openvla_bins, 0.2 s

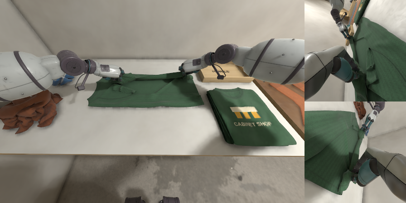R 217 -190 693, -2 4 100, -100 -3 -2, 0, tips 21 40 153, 30 60 154, 6 61 154. L -207 -141 644, 3 7 100, -98 18 2, 0, tips 20 -45 154, 31 -62 155, 3 -60 154. Base. Head 0 52. Camera 496, 0 -62 -79

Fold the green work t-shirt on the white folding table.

129 136 130 136 127 129 0 128 128 128 128 128 128 128 128 128 128 138 130 136 129 129 0 128 128 128 128 128 128 128 128 128 128 128 128 128 128
